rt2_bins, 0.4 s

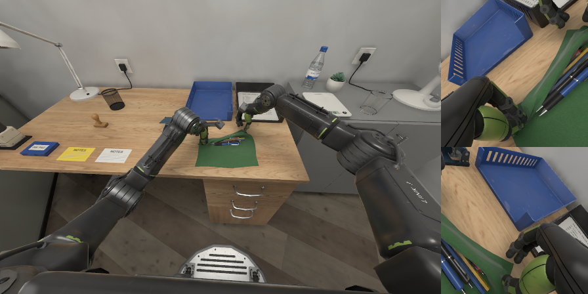R 644 -74 782, -3 4 -100, 86 52 -1, 24, tips 15 27 124, 25 66 126, 6 66 126, -10 40 66, -22 40 59. L 566 101 752, 0 -4 -100, -100 4 0, 0, tips 15 -42 125, 25 -46 124, 6 -49 125, -10 -43 56, -22 -42 50. Base. Camera 102 4 1230, 67 3 -74, 5 -100 0

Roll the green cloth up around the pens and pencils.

0 130 129 128 128 128 130 196 128 129 129 128 127 128 128 127 128 128 128 128 129 127 129 128 128 128 128 128 128 255 128 128 128 128 128 128 128 128 128 128 128 128 128 128 128 128 128 128
